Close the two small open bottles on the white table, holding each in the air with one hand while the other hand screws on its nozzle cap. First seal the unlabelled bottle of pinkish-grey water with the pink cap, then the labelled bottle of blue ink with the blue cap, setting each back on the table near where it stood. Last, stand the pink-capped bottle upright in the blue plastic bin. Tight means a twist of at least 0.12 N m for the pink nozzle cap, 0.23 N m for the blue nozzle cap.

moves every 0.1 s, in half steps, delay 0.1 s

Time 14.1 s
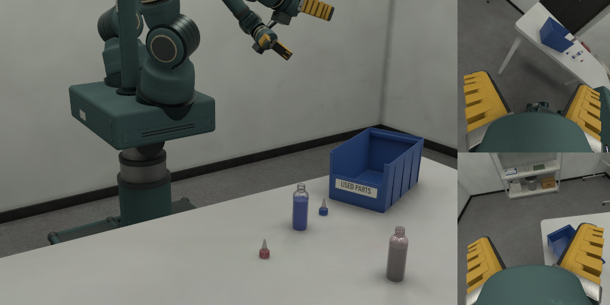C521 R550540592579540547552499414087e448470590 L542587727548540422434458438087e462509744

hold
R500504500 L500504500
R500516500e500516500 L500516500e500516500
R500532500e498534501 L500532500e500532500
R500544500e500544500 L500544500e500544500
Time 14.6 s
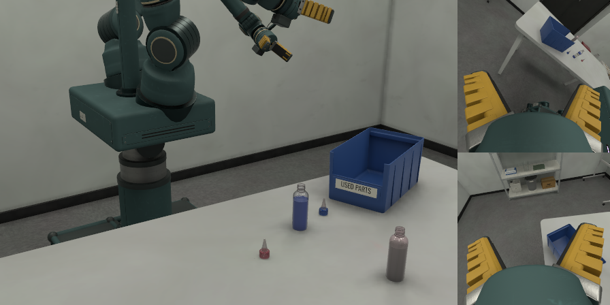C521 R550544592579540547552499414087e448473590 L542591727547540422434458438087e462512744

R500552500e507544496 L500552500e502550503
R500550500e507540496 L500550500e502546503
R501542502e502540499 L500542500e502542499
R500540500e500540500 L500540500e502540499
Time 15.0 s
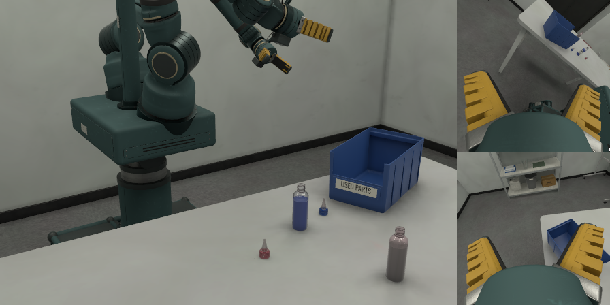C521 R550554592579540547552499414087e449482589 L542601727548540422434458438087e462522745

R500540500e498542501 L500540500e500540500
R500540500e498542501 L500540500e500540500
R500540500e498542501 L500540500e500540500
R500536500e497540502 L500536500e497538499
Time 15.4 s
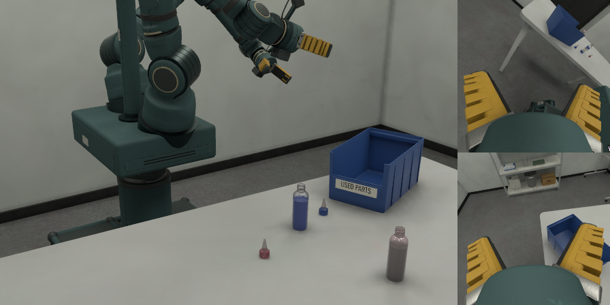C521 R550563592579540547552499414087e449491589 L542611727548540422434458438087e462531745

R500528500e491542505 L500528500e496532498
R500514500e491526505
hold
hold
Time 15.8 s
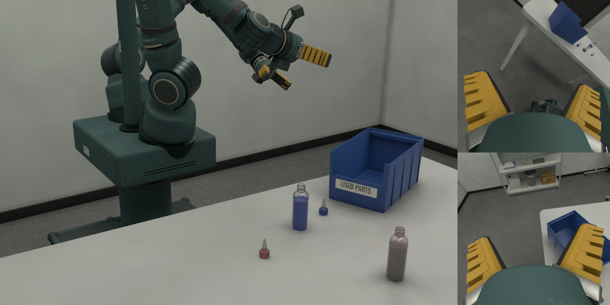C521 R550567592579540547552499414087e447497590 L542614727548540422434458438087e462536744

hold
hold
R501510478503506501500
R505520456504512502500
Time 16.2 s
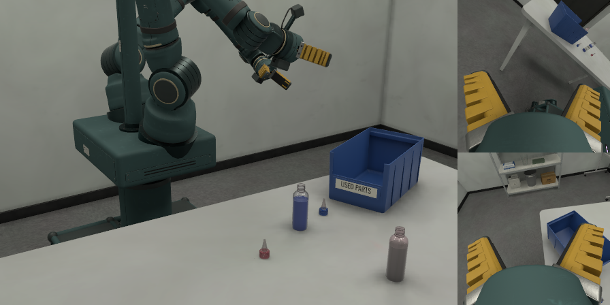C521 R550568590579540546550499414087e448497590 L542614727548540422434458438087e462536744

R509532431505516504500
R509538416506520506469
R511542406507524505500
R510544404506526506500
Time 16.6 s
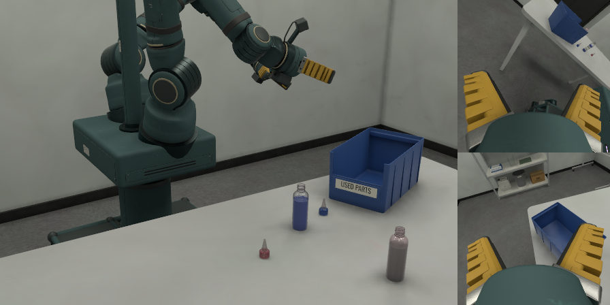C521 R552575573584541536537505407087e459496585 L542614727548540422434458438087e462536744

R510546402504526507500
R511544403503524505500
R511544403503524505500
R510542404503524505500
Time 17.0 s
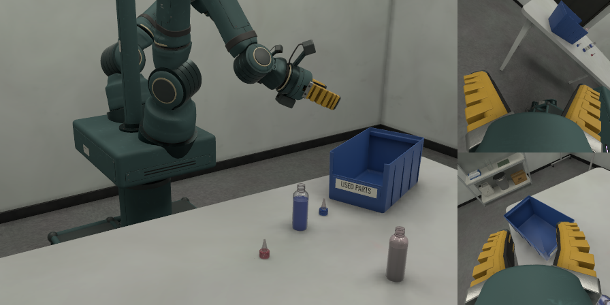C521 R555585552587544522520509402058e473499579 L542614727548540422434458438087e462536744

R509542403501526506500
R510544404499524505500
R511544406499524505500
R511542403499524505500
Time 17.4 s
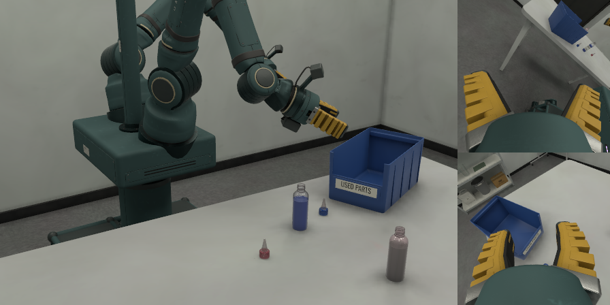C521 R557596528588548504499510401058e487504572 L542614727548540422434458438087e462536744

R510542402499522505500
R510542404497522506500
R510544404495522507500
R511542406497520506500
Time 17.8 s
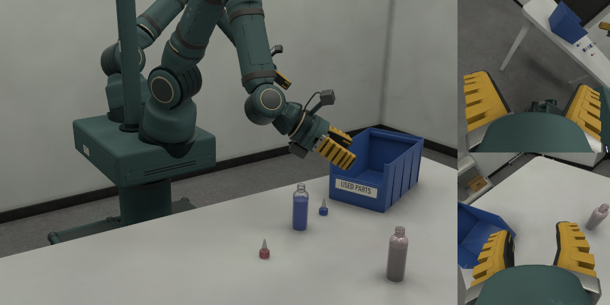C521 R559604510585552492486508401058e500513564 L542614727548540422434458438087e462536744

R510542404497520506500
R511544403495520507500e539552459
R512542408492518507500
R509538412494516506500
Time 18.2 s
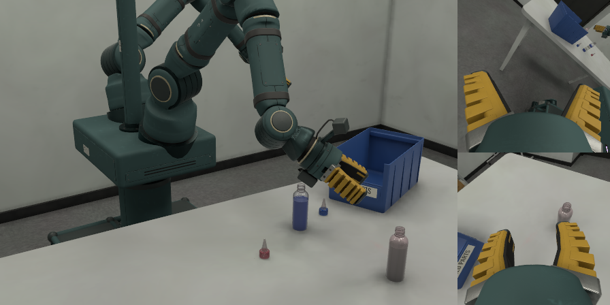C521 R561614486580556477470503404058e509524556 L542614727548540422434458438087e462536744

R507530432496512505500
R505520453496508505500
R504510475
hold
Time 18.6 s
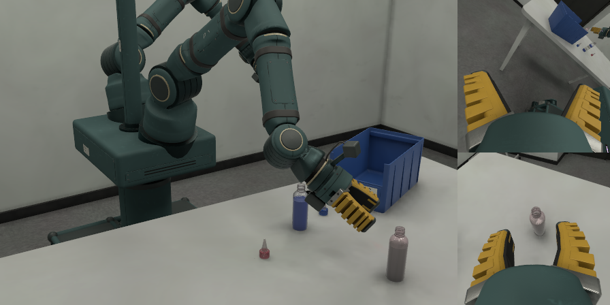C521 R562618477577557472466500406058e513532551 L542614727548540422434458438087e462536744

R500500500500502500500
hold
R503502501
R511514496
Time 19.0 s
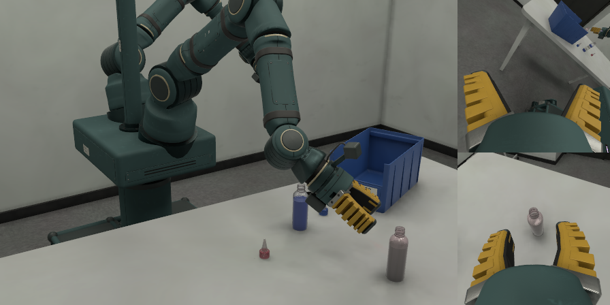C521 R562618477577557472465500406058e513532551 L542614727548540422434458438087e462536744

R520528491
R529542486
R534548483
R535542485
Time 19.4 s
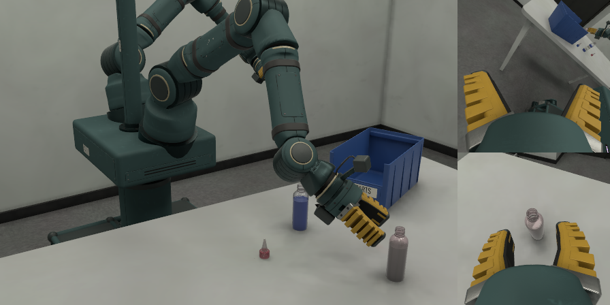C521 R568626475577558472466500406058e517540548 L542614727548540422434458438087e462536744

R531532487
R526524490
R523518492
R513510495
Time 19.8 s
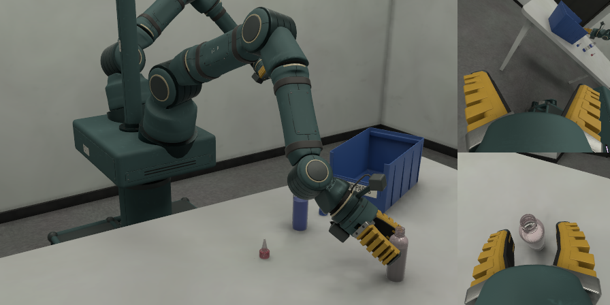C521 R575632472577558472465500406058e520547546 L542614727548540422434458438087e462536744

R503502498
hold
R500498500500500500460
R500500500500500500460
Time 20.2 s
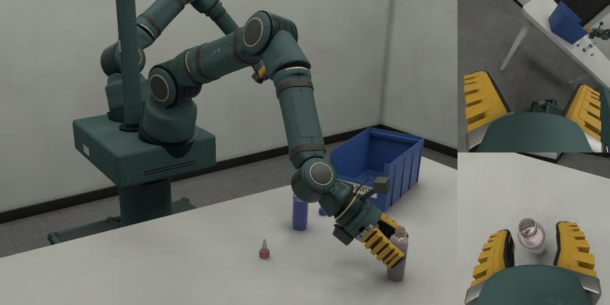C521 R575633472577558472465500406058e520548546 L542614727548540422434458438087e462536744

R500500500500500500460
hold
R500500500500500500460
R500500500500500500465
R500502500
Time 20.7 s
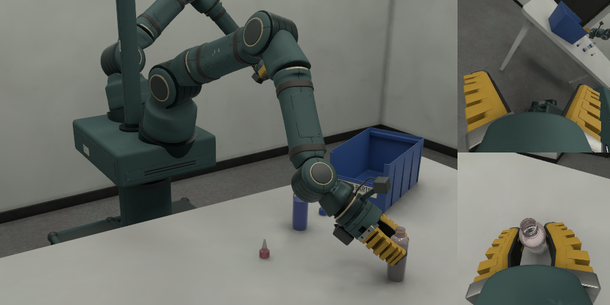C521 R575632472577557472465500406030e520548546 L542614727548540422434458438087e462536744

hold
hold
R499482505 L498502476499502494500
R494460513500498500500 L495502447496506486500
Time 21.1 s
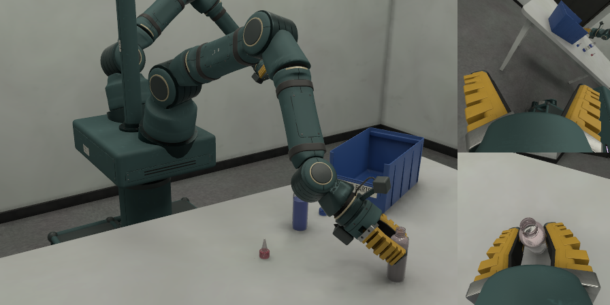C521 R575632472577558472465500406029e520546546 L542614727548540422433458438087e462536744

R485442534500490500500 L490502423494508478500
R476440555500482500500 L486504404494508473475
R471440570500478500500 L487504392494506473500
R468442574500476500500 L487504390493506476500
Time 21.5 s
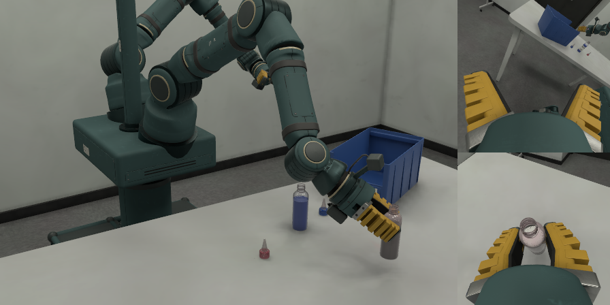C521 R571620481579557478473500404029e514533552 L540615708549528418424468444087e462537745

R466444577500474500500 L486504391494506478500
R467448579500474500500 L486504391495504480500
R463452581502476499500 L486504391495504480500
R461458580502476499500 L487504392494504482500
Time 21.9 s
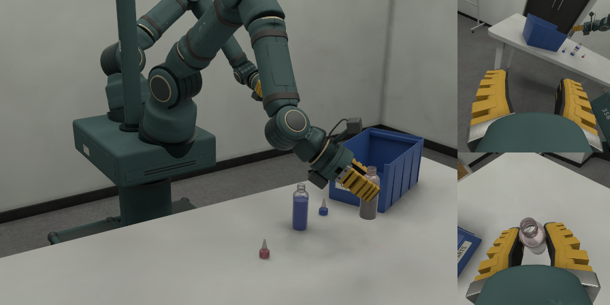C521 R564609497582557492491499400029e505519559 L537616684550517415418479448063e466542746

R459464586500474500500 L487504390496504486500
R459472586501474502500 L487504392499504487500
R456478588501474502500 L486504391500504488500e547526473
R453486587500474500500 L486504395499504491500e549524465
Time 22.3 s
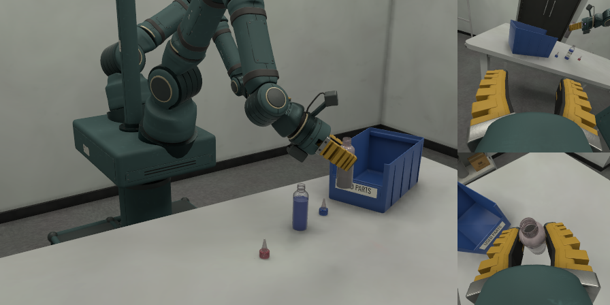C521 R554601516582557507509500400029e494509566 L534617660548509413414487451063e475549742

R453494587500476500500 L487504392502504492500e551522457
R451500588502476499500 L487504390502504492500e554520446
R451512583502476499500 L486504391503504494500
R454526580501476502500 L485504389504506495500
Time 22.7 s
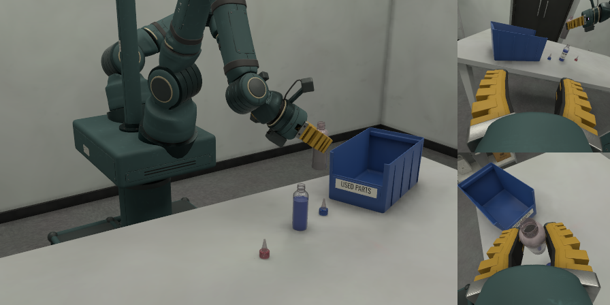C521 R544600535580557521526500403029e486504571 L531618636546507412412493453063e486553731

R459548570501478502500 L486504388505508497500
R467566556500484500500 L488504394506508499500
R476580539500490500500 L487506392508510498500
R484584528500492500500 L487504390509512499500
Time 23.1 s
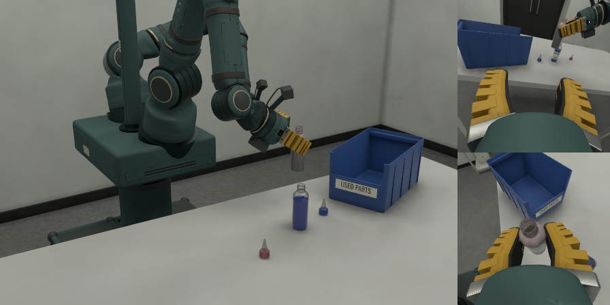C521 R536612549576557532539500408029e493509566 L528618612541510409409497459063e496554712

R490570515 L488504394509512499500
R493550511500498500500 L487504401509512499500
R495526507 L487502417507512500500
L492502442504510500500
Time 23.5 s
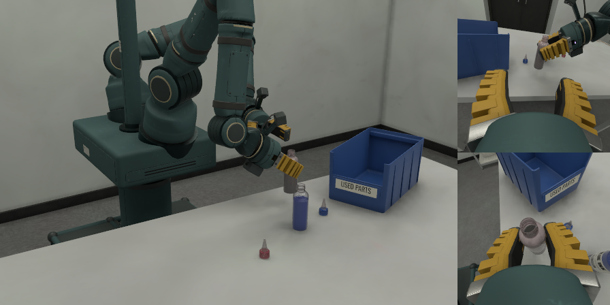C521 R534626552575557534541500409029e502517560 L525619589532516407405500467063e501554694

L496502472
R500500500 L499500494
hold
hold
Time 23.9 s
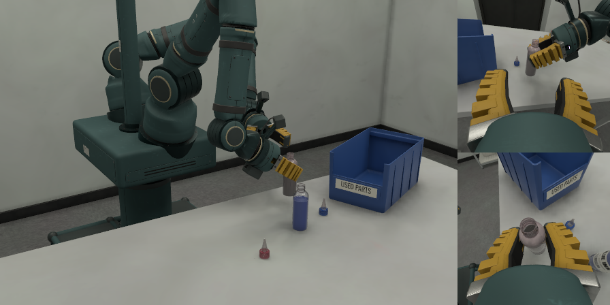C521 R534626552575557534541500409029e503517560 L524620584529517406404500470063e501554691

R500514500
R500528500
R500532500 L500500500501500502500
R498528501500498500525 L500500500
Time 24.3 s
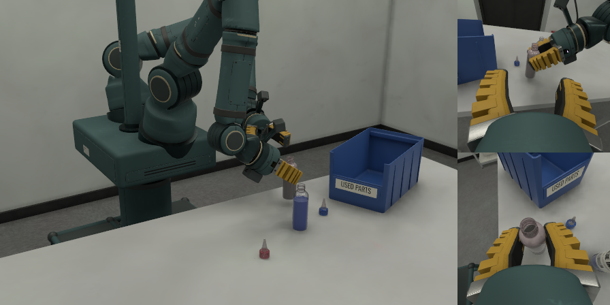C521 R534630552575557534541500409029e506521557 L525620584529517406404500470063e501554691

R498516501
hold
hold
R500500500
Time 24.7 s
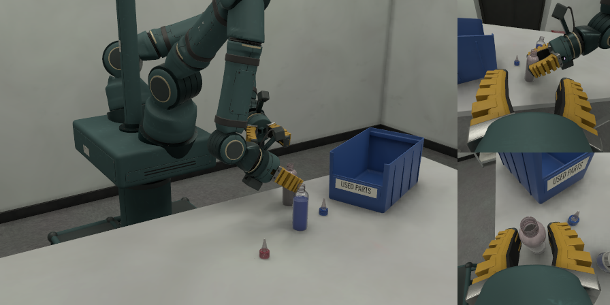C521 R534633552575557535542500409052e508524556 L524620584529517406404500470063e501554691

hold
hold
hold
R481488490
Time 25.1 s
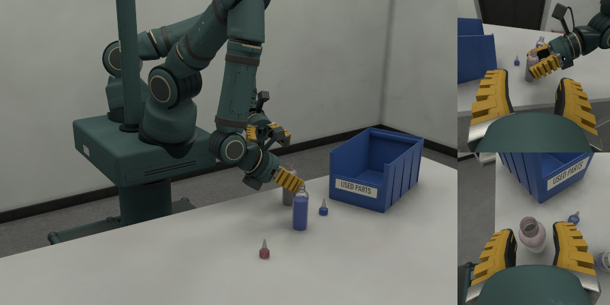C521 R534633552575557535542500409052e508524556 L524620584529517406404500470063e501554691

R461472481
R446452471
R443442461497496502486
R456456447479468503500
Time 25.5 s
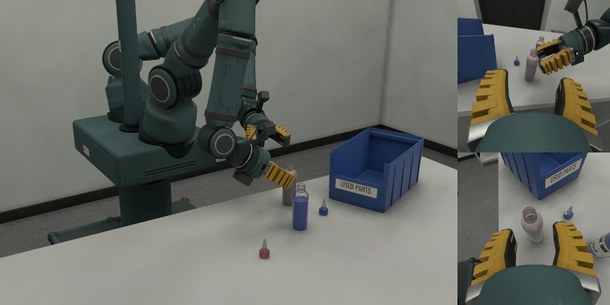C521 R523623546574558535543499410052e499517558 L524620584529517406404500470063e501554691

R472478435458436503500
R488494426448418502500
R494502421446414499500 L501500497
R493504419448412498500 L504502486
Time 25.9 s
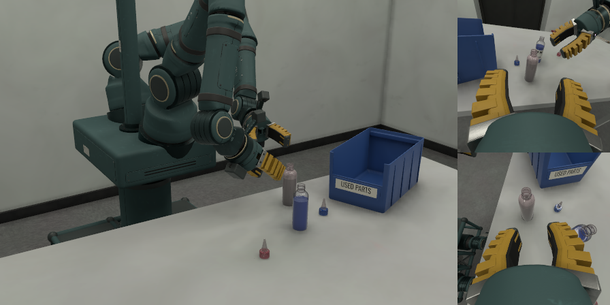C521 R519620533554571545579477443039e499517558 L524620584529517406404500470063e501554691

R493504416445410497500 L509504472
R494504418448410498500 L512504461e508516470
R493504419450408497500 L514504455e508518465
R494506421451408496500 L516506452e507518459
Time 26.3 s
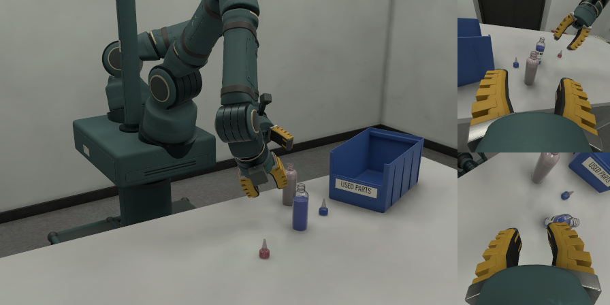C521 R517621513522590539590466527039e503520556 L527620576529517406404500471063e502557685

R493508423452410497500 L515506454e505516460
R493518428452408500500 L512504461e503514466
R495530436455410503500 L509502472
R496536449463422503500 L504502484
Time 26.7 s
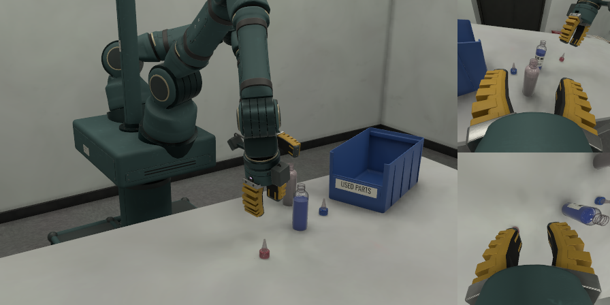C521 R516624498505598518557483581039e505523554 L529622568529517406404499471063e503560678

R496536465470438504500
R497522483480464502500
R501508497
hold
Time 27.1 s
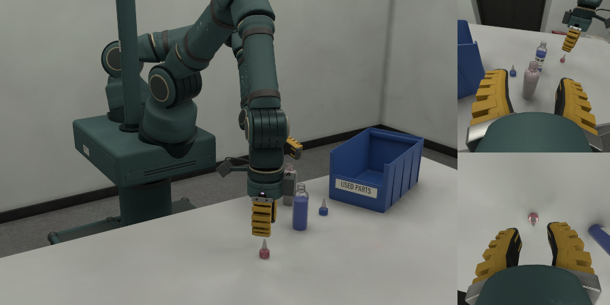C521 R516630492500600500522500598039e506524554 L530622567529517406404499470063e503560677

hold
R500522500 L504518484
R501544502 L511538466
R501552502 L514556453
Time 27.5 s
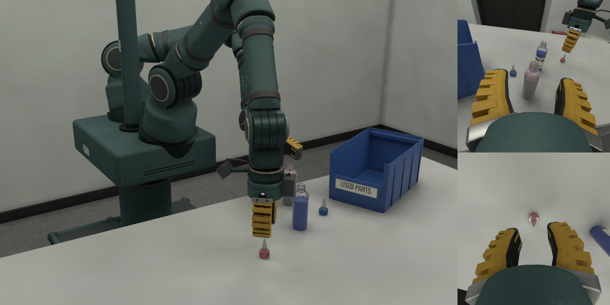C521 R516634492500600500522500597039e507527552 L531626563529517406404500471063e504564673

R501548502 L518558451
R498544501 L514546453
R500536500 L513526463
R500522500 L507510480
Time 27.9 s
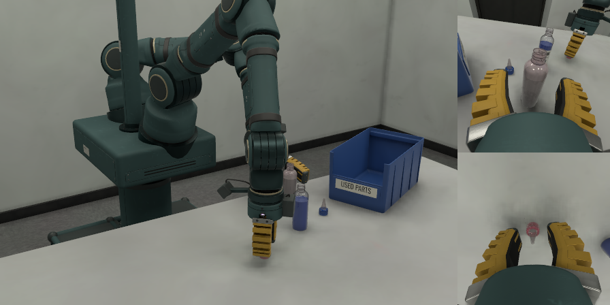C521 R516644492500600500522500597039e510532548 L534635553529517406404500471063e504575664

hold
hold
R500500500500500500473 L500500500500500500460
R500500500 L500500500500500500460
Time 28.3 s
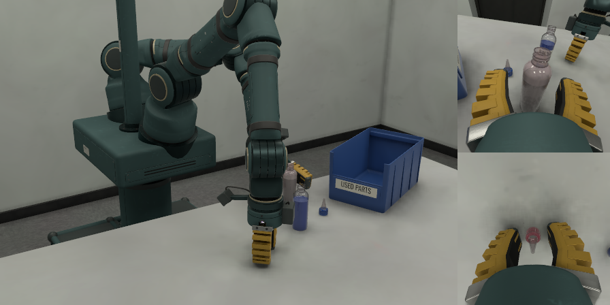C521 R516645492500600500523500597039e510533548 L534635552529517406404500471063e504575663

L500500500500500500460
hold
hold
hold
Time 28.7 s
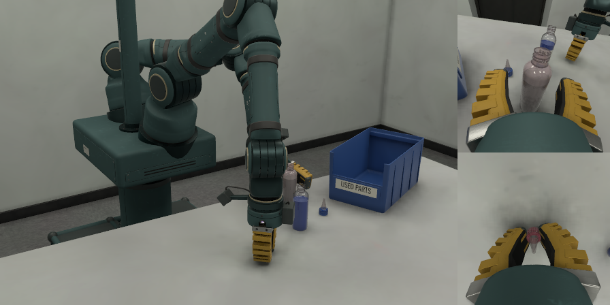C521 R516645492500600500523500597017e510533548 L534635552529517406404500471063e504575663

hold
R500500500500500500495
L500500500500500500460
L500500500500500500465
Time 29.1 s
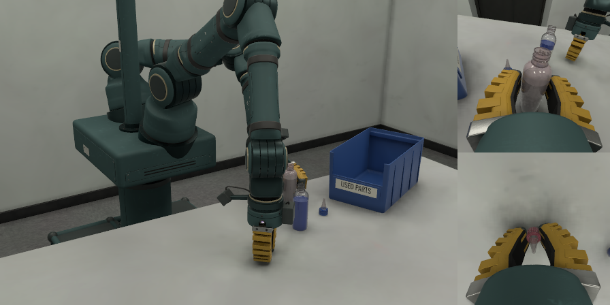C521 R516645492500600500523500597017e510533548 L534635552529517406404500471030e504575663

hold
hold
hold
hold
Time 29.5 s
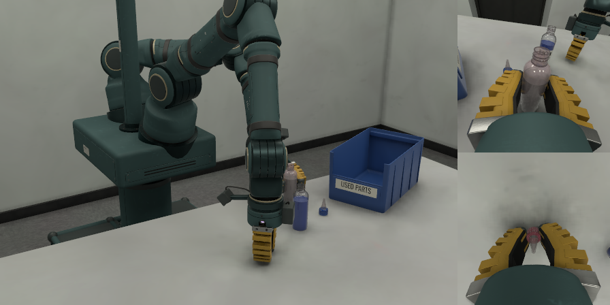C521 R516645492500600500523500597017e510533548 L534635552529517406404500470029e504575663

hold
R501476502 L500488500
R502448503500494500500 L500472500
R503418510502470499500 L502454503
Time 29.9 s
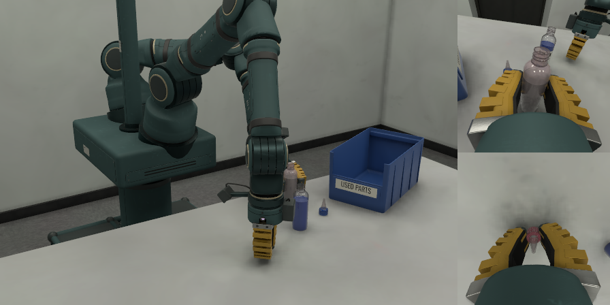C521 R516640492500600500521500598017e508529550 L534633552529517406404499470029e504573664

R503402517506440499500 L503448505
R509398527508420498500 L503456505
R513400539508408498500 L502468503
R519416558505402497500 L501484502
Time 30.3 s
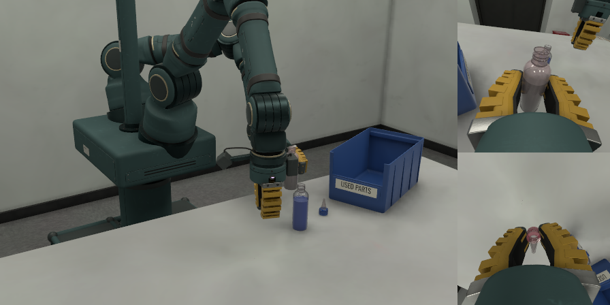C521 R518618498500600504465496594017e498515559 L535623553529517406404500471029e503566666

R525434576505400497500
R528452590503402498500
R531464598502406496500
R533468601502406496500
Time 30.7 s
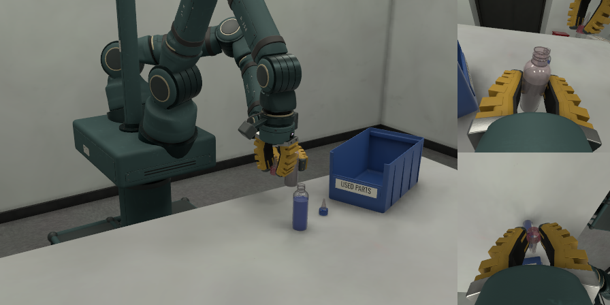C521 R524606517499600506411496545017e488505570 L535623553529517406404500471029e503565666

R532470599500408496500
R533470601498406497500
R532470599498408497500
R533474598497408495500
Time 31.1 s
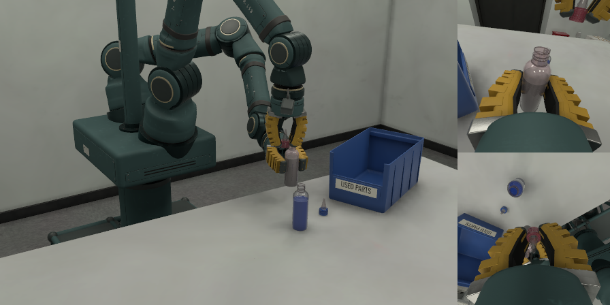C521 R531599539498600503403499477017e478499579 L535623553529517406404500471029e503565666

R530484589494414494500
R519508558496446498500
R510528529499478498500
R503526510502494499500
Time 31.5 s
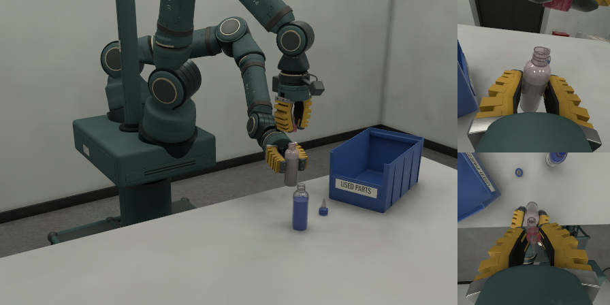C521 R535600553500600500422500438017e475498580 L535623553529517406404500470029e503565666

hold
hold
hold
hold
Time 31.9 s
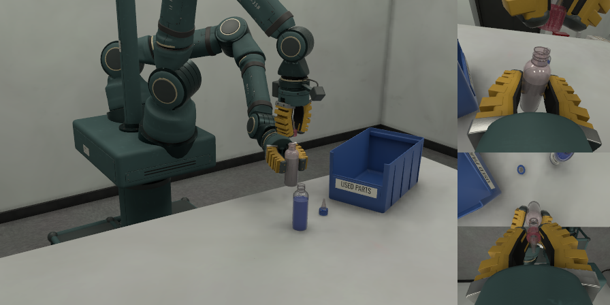C521 R535601553500600500422500437017e476499580 L535623553529517406404500470029e503565666

hold
R500512500
R500526500
R500526500
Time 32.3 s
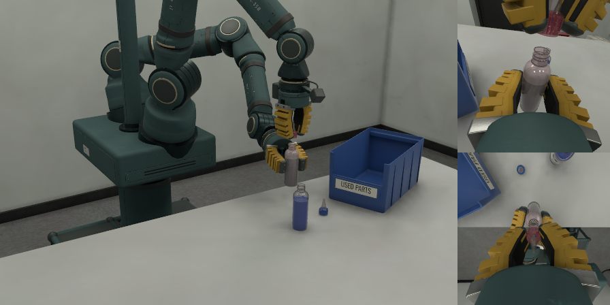C521 R535605553500600500422500437017e478499579 L535623553529517406404500470029e503565666

R500520500
R500518500
R500516500500504500500
R500508500500528500500
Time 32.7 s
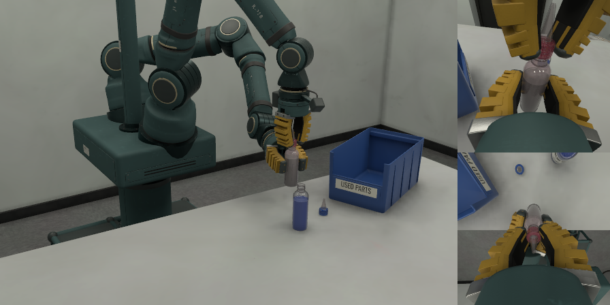C521 R535608553500600500420500440017e480500578 L535623553529518406404500471029e503565666

R500502500500556500500
R501502502500582500500 L501498502
R500502500500600500500
R500502500500610500500
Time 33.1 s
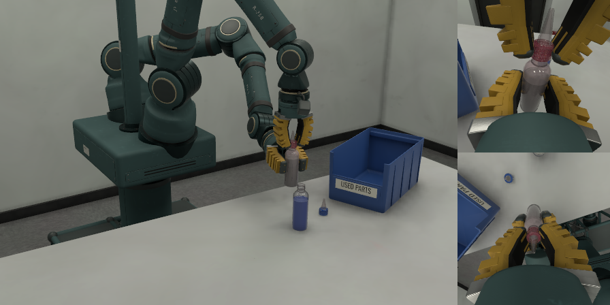C521 R535608553500600500400500501017e481500578 L535623553529518406404500471029e503566666

R500502500500610500500
R500502500500610500500
R499502498500608500500
R499502498500608500500
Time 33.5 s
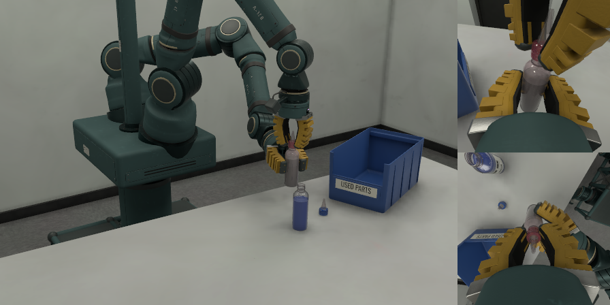C521 R535608553500600500425500566017e481500579 L535623553529518406404500471029e503565666

R500502500500612500500
R500502500500610500500
R499502498500610500500
R499502498500608500500
